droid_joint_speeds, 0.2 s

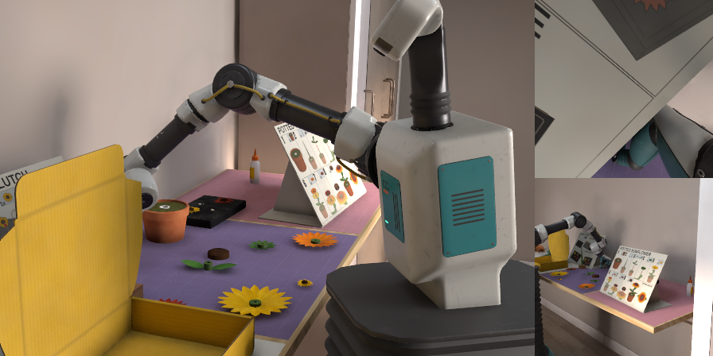R joints -53 144 70 -62 13 -132, 610 -446 -4, 0 0 -100, 87 -49 0, 16, tips 18 25 106, 18 68 107, 6 43 67, -10 40 59, -21 39 54. Torso joints 225. Base. Camera 544 1040 573, -20 -95 -24, -98 21 2

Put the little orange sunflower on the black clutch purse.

[0.14, -0.03, 0.07, -0.03, 0.08, -0.03, 0.87, 0.000, 0.000, 0.000, 0.000, 0.000, 0.000, 0.000, 0.000, -0.010, 0.000, 0.000, 0.000, -0.002, 0.005, -0.006, 0.000, 0.000, 0.000, 0.00]
